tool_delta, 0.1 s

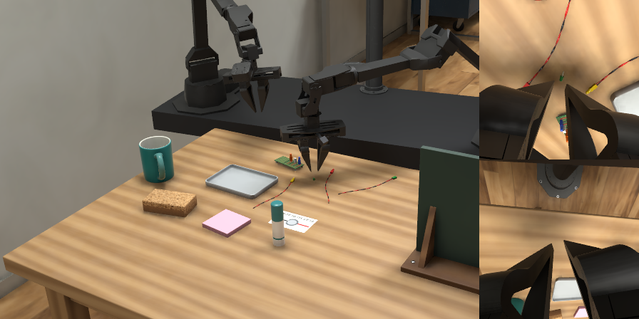R 0 689 1754, 10 99 -12, 96 -12 -24, 15. L 125 756 1523, 0 100 1, -100 0 -10, 16. Camera 791, -3 43 90, 100 7 0

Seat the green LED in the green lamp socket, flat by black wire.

R521485517503507498500 L500500501
